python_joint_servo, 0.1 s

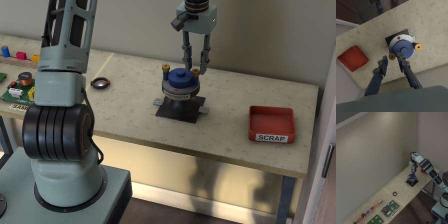R joints -13 43 -39 88 29 60 154, 566 -124 169, 0 0 -100, 13 99 0, 33. Torso joints 377. Base. Camera -527 -402 944, 72 24 -64, 30 -95 -2
arm.servo_j([-0.225, 0.747, -0.677, 1.529, 0.507, 1.050, 2.691])
arm.gripper.move(0.033)
torso.move(0.377)
base.move(0.000, 0.000, 0.000)

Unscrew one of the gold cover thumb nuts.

arm.servo_j([-0.223, 0.756, -0.672, 1.537, 0.514, 1.032, 2.686])
